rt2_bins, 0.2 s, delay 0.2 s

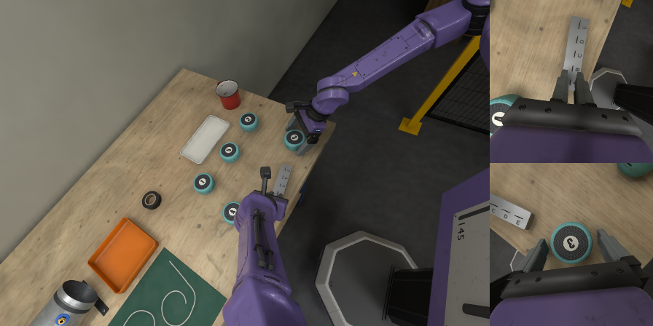R 493 -276 23, 38 30 -87, 62 -78 0, 94. L 481 -58 37, 3 -50 -87, -100 -6 0, 16. Camera 369 124 691, 33 -35 -88, -90 -40 -18

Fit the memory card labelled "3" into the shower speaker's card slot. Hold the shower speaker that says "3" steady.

0 128 128 128 128 128 128 177 128 128 128 128 128 128 254
